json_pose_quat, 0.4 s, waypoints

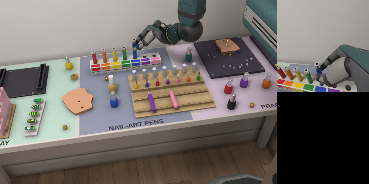R 476 388 85, 8 76 -64, 99 -11 0, 1, tips 15 35 124, 16 58 126, 7 45 63. Base. Camera -391 500 674, 72 -9 -68, -17 -98 -5
{"arm": {"position": [0.476, 0.388, 0.085], "rotation": [0.283, -0.675, -0.604, -0.314], "gripper": 0.001, "thumb": [0.015, 0.035, 0.124], "index": [0.016, 0.058, 0.126], "middle": [0.007, 0.045, 0.063]}, "base": [0.000, 0.000, 0.000]}

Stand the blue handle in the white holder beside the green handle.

{"arm": {"position": [0.476, 0.389, 0.078], "rotation": [0.283, -0.676, -0.604, -0.314], "gripper": 0.000, "thumb": [0.018, 0.051, 0.118], "index": [0.019, 0.043, 0.120]}}
